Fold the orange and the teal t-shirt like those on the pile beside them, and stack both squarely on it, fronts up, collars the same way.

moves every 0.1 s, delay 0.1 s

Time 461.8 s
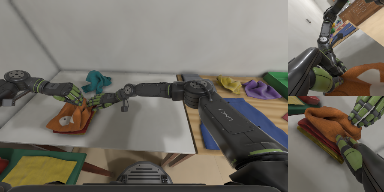C548 R441625337465594499406465498030t555604574i527643597m504653602r483645597l460623585e549568316 L419597328544590499410544501000t516463625i521449626m506451626r488453622l473451610e367561259

hold
hold
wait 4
R505498499
R508497498
R510496497e506492502
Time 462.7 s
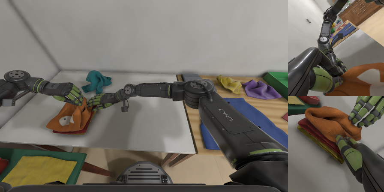C548 R442625337465594499406465498030t555604574i527643597m504653602r483645597l460623585e549568316 L419597328544590499410544501000t516463625i521449626m506451626r488453622l473451610e368561259

R510497497e506492502
R510497497e508495501
R509497495e507496501
R509496494e507495501
R509496494e509497500
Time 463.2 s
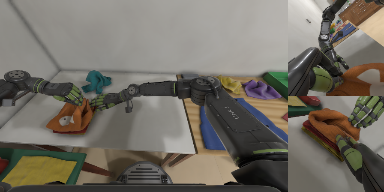C548 R446624335465594499406465498030t555604574i527643597m504653602r483645597l460623585e554564316 L419597328544590499410544501000t516463625i521449626m506451626r488453622l473451610e367561259

R509495492500499500500e509496500
R509496490
R508496488500499500500
R507496487
R505497488500499501500
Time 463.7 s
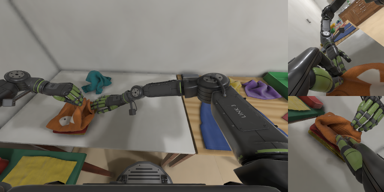C548 R451623330465594498406465497030t555604574i527643597m504653602r483645597l460623585e559561317 L418597328544590499410544501000t516463625i521449626m506451626r488453622l473451610e367561259

R502497490
R497498492500499501500
R491499493
R488499494500498500500
R487499496
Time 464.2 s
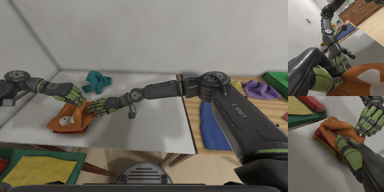C548 R448622326464593498407464495030t555604574i527643597m504653602r483645597l460623585e559560317 L418597328543590499410544501000t516463625i521449626m506451626r488453622l473451610e367561259

R488499498
R489499498
R491500499
R492502499
R492502499501500499500
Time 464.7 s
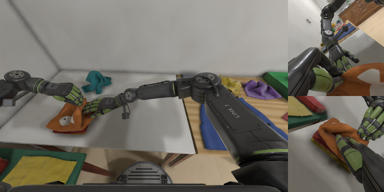C548 R442623325464593497407464494030t555604574i527643597m504653602r483645597l460623585e552561317 L418597328543590499410544501000t516463625i521449626m506451626r488453622l473451610e367561259

R492502499
R493502499
R495502499
R497500500500500500500
hold
